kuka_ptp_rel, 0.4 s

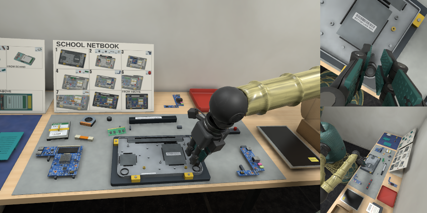R joints 105 52 74 139 -105 -78 85, 553 -135 69, 31 2 -95, 7 -100 0, 19. Torso joints 544. Camera 135 186 540, 78 -35 -52, -36 -93 8

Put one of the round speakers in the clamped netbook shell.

PTP_REL {A1 -1.89, A2 0.21, A3 -0.27, A4 0.10, A5 -2.12, A6 0.39, A7 -0.17}
GRIP(9.0)
